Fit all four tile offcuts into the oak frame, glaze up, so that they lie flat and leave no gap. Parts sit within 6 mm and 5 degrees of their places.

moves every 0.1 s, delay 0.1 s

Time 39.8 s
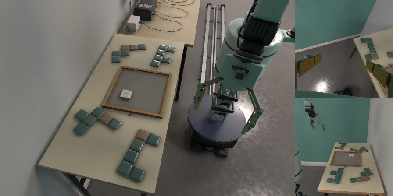C551 R566662355475588459421507561176e604474418

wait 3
R498501500500501499500
R497501499499502499500
R496501499499504499500
R496501498498505498500
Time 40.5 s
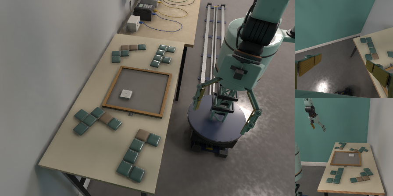C551 R565662355475588459423508564176e603475418

R494501498498505498500
R492502498498505498500
R492502498498506497500
R491503497497508497500
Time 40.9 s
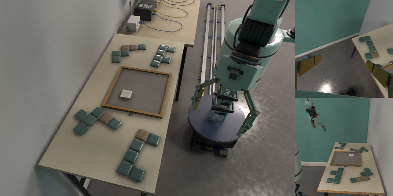C551 R562663354475587458429513569176e601476417

R490503497497509496500
R490503497496509496500
R488503498496510496500
R487503497496511496500
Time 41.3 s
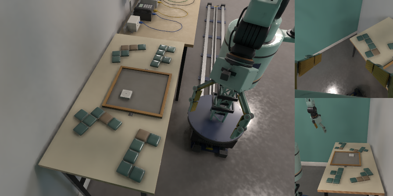C551 R558664353474587457440521577176e597478416

R487504496496511495500
R486504497495512495500
R485505497495512494500
R484505497495513494500
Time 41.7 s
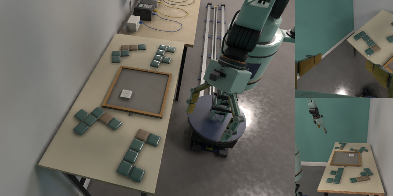C551 R552666351474586456456530585176e593480415

R483505497495514494500
R483505497494514493500
R482505498494514493500
R481506498494515493500
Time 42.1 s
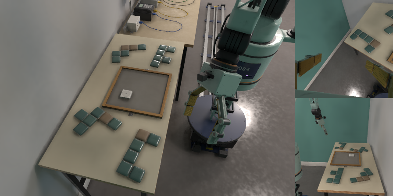C551 R545668350474585455478540589176e587483414

R481506498494516493500
R480506498493516492500
R480507499493516492500
R481507499493516492500
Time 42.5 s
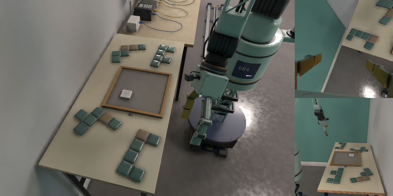C551 R537671349473584453504550587176e581486414

R480507499493516492500
R479507500493516491500
R479507501493517491500
R480507501493517491500
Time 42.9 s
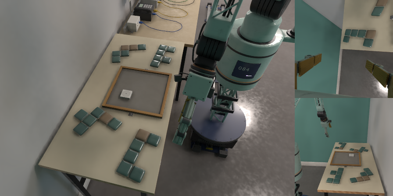C551 R528674349473583452532555577176e574490414

R480508501493517491500
R479508501493516491500
R480508502493516490500
R480508503493516490500
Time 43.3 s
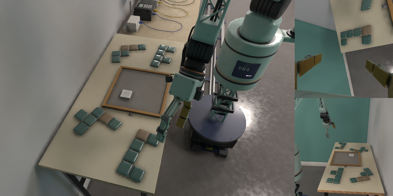C551 R520677350473582450557556561176e566494414

R480508503493516491500
R480508503493516491500
R481508503493516491500
R481508504493516490500
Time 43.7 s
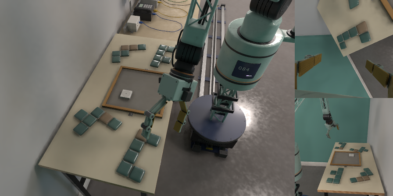C551 R512681351472581448576551539176e559499416

R482507504494515490500
R483508505494514491500
R483509505494514491500
R483508505494514491500
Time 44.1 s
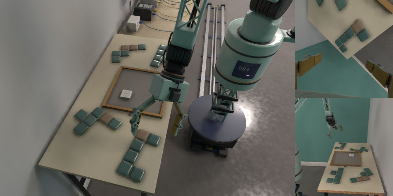C551 R504685353473580447589541517176e553503417

R484506505494514491500
R485507505494513492500
R486508505495512492500
R487507505495511492500
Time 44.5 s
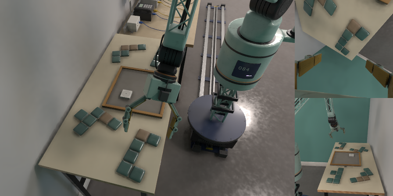C551 R498688355473580446595530496176e547507419

R487506506495511492500
R488506506495511493500
R489506505496510493500
R490506505496509494500
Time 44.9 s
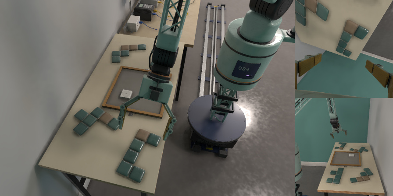C551 R493690357473579445596518479176e542510422

R490505505496508494500
R492505504497508495500
R492504504497507495500
R493504504497506495500
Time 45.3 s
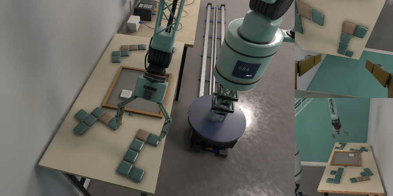C551 R490692359473578444594509468176e539512423

R493504504498506496500
R495503502498505497500
R496502501498504497500
R496502502499503498500
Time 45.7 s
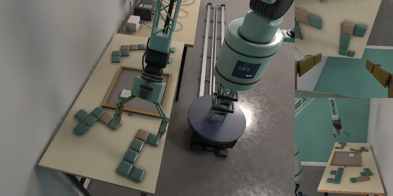C551 R487694360474578443592502461176e536514425

R498501502499502498500
R499501501499502499500
hold
R500500500
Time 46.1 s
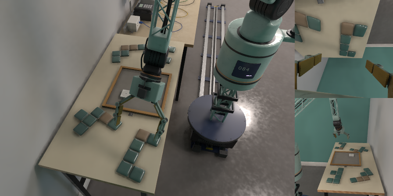C551 R487694361474578443591500458176e536515425

hold
hold
hold
R500509500500500500473
R500518500500500500460
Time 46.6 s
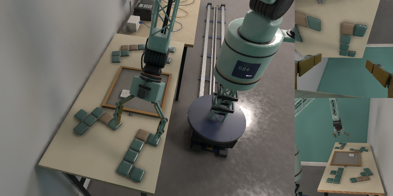C551 R486694361474578443591500458176e535515425

R499526500500500500460
R500528500500500500460
R500524500500500500460
R500518500501500500460
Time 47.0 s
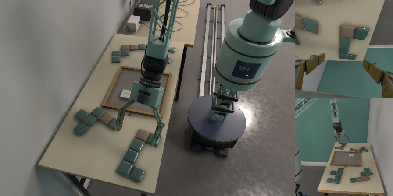C551 R486705361474578443591500458143e529524422

R500510501501500500460
R501506500500500500464
R500503500
hold
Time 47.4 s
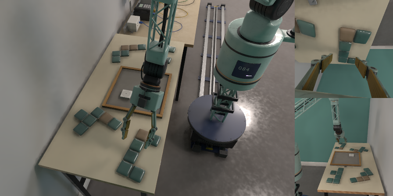C551 R486709361474578443591500458086e528527421

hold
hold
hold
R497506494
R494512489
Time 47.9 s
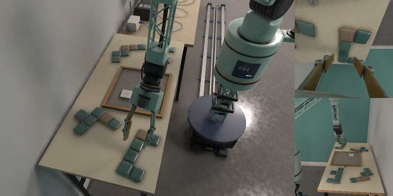C551 R486709360474578443591500458086e528528420

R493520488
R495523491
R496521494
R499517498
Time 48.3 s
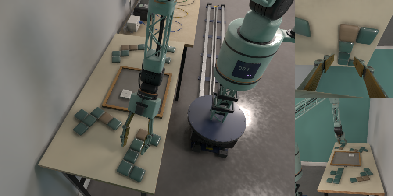C551 R484718356475578443591499459086e525536416

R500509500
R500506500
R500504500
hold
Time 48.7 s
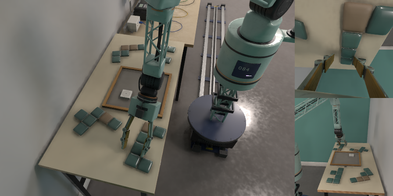C551 R484721356474578443591500459086e523539415

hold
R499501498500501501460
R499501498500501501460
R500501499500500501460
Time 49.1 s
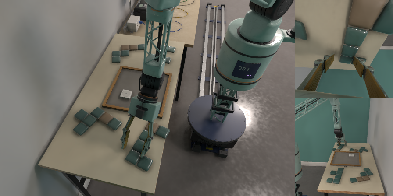C551 R484721356474578443591500458086e523539415

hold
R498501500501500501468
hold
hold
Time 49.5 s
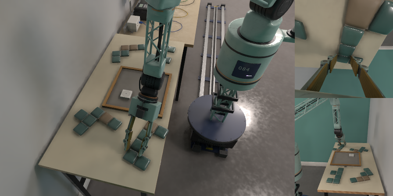C551 R484721356474578443591500458059e523539415

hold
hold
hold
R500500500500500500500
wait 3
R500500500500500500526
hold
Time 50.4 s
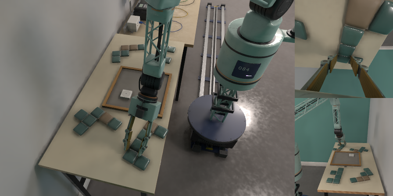C551 R484721356474578443591500458059e523539415

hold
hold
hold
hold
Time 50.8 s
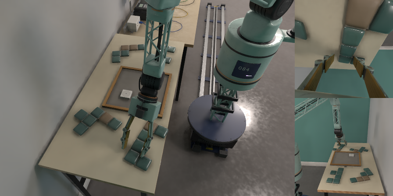C551 R484721356474578443591500458085e523539415

R501499502500501500500
R505496509500503501500
R509495516500504501500
R513496521501506500500
R513500522501507500500
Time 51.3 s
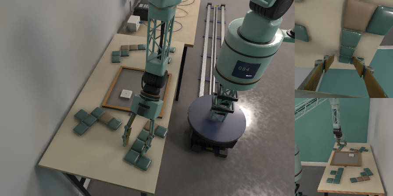C551 R486719361471578444589500454085e524536416

R513503520500505500500
R510506517500503500500
R507507512
R504505506501500500500
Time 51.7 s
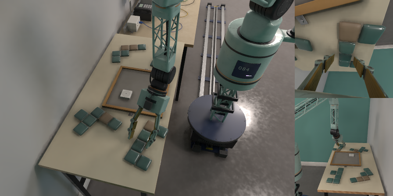C551 R491721369467578446586500449085e523537417

R502504503
hold
hold
R500500500500500500460
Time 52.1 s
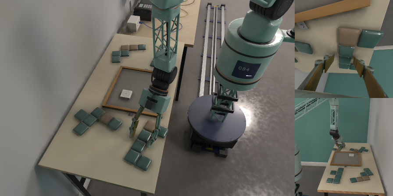C551 R492722370467578447586501449085e523538417

hold
R500500500
hold
hold
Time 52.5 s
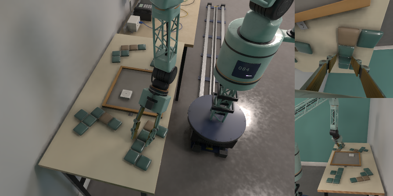C551 R492722369468578446586501449059e523538417

hold
hold
hold
R500494500
R500488500
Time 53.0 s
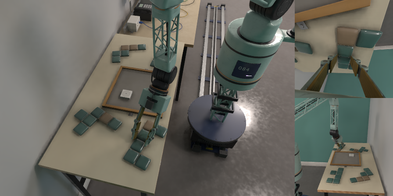C551 R492721370467578447586501449058e523537417

R501482502500502500500
R501480504500505500500
R502480508500510500500
R504484512500515500500
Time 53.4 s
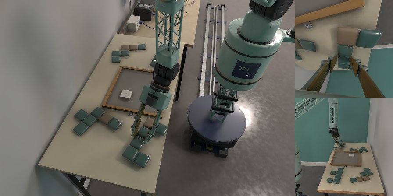C551 R492714371464578449582501443058e528530417

R505488515500518500500
R506491516500519500500
R506492516500520500500
R505493516501520500500
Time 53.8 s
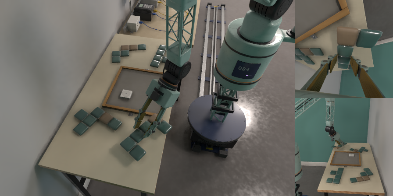C551 R494710378452578460564500423058e534527411

R505494516501520500500
R505494516501520500500
R506494517501520500500
R506495517501520500500
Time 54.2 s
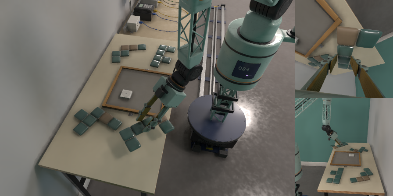C551 R496708384443578475540500409058e542524404

R506496517501520500500
R506496516501520500500
R506496516501520501500
R506495516501520501500
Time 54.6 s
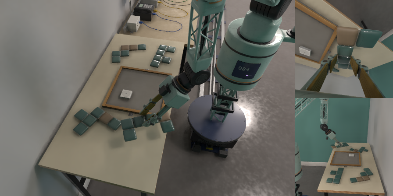C551 R498707391438578492513500401058e549523397

R506496516501520501500
R506496516500520500500
R506497515500520500500
R506497516500520500500
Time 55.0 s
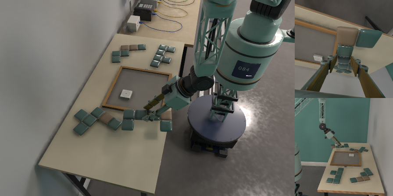C551 R501706398439578510485501401058e555522392

R506497516500520501500
R506497516500519501500
R506497516500519501500
R505498516500519500500
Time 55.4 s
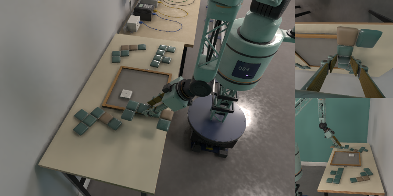C551 R503706405444578527458501409058e558522390

R505498516500519500500
R506498516500519500500
R506498516500520501500
R505498516500519501500
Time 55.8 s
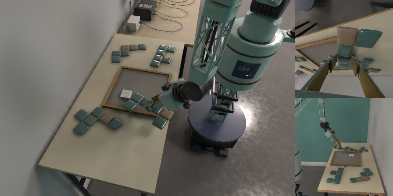C551 R506705412454578542434501425058e557523390

R505499516500519500500
R505499516500519500500
R506500516500519500500
R506500516500519501500
